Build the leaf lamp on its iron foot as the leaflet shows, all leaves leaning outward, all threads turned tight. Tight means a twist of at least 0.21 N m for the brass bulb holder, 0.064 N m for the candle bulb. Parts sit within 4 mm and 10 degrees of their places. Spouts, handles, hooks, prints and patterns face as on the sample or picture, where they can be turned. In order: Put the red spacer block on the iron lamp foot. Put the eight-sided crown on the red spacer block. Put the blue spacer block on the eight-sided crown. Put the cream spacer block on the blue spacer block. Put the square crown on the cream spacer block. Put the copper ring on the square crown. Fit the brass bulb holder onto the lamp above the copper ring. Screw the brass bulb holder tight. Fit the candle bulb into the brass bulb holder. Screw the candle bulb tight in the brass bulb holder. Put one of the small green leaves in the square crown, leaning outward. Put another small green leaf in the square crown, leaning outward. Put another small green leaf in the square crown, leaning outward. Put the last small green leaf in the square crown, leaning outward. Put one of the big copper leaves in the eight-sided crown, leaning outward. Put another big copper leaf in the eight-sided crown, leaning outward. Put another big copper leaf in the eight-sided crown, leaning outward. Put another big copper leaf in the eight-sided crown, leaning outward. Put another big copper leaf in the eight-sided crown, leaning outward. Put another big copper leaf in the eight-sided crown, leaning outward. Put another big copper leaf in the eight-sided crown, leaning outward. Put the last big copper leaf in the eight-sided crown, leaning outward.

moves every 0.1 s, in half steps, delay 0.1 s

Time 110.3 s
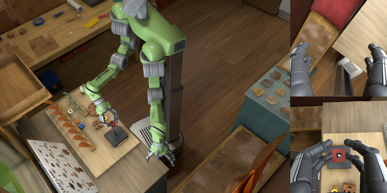C553 R428832450541578452425499434024t518480646i518520646m482522647r482479647e437796548 L499837391501598480402505521126t518574647i518426647m482426647r482574647e495801477

hold
Rr500516494
R501514504m500483494
R501536504
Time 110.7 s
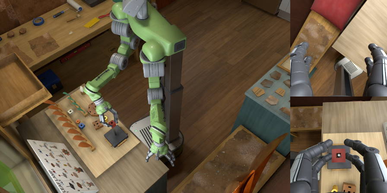C553 R428832450541578452425499434024t518480646i518520646m482521647r482478647e437796548 L499837391501598480402505521126t518574647i518426647m482426647r482574647e495801477

R501558504r500517494
R501570504
R501574504m500482494
R501574504
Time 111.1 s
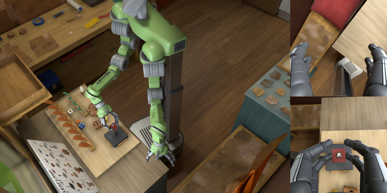C553 R428842450541578452425499434024t518480646i518520646m482521647r482479647e437800549 L499837391501598480402505521126t518574647i518426647m482426647r482574647e495801477

R501574504r500518494
R501572504
R501562504
R501548504t500498500i500502500m500483494r500516494
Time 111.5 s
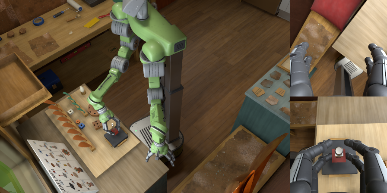C553 R428858450541578453425499434024t518480646i518520646m482521647r482479647e437805549 L499837391501598480402505521126t518574647i518426647m482426647r482574647e495801477

R501528504t500492500i500508500m500489495r500510495
R500512503t500491500i500509500m500493495r500506496
Rm500494495r500505496
Ri500504500m500495497r500504497
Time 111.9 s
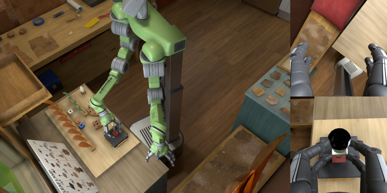C553 R428864450541578452425499434036t518473647i518526647m482522646r482478646e437807549 L499837391501598480402505521126t518574647i518426647m482426647r482574647e495801477

Rm500496498r500502498
Rm500497499r500501499
Rm500499499r500499500
Rm500500499r500499501
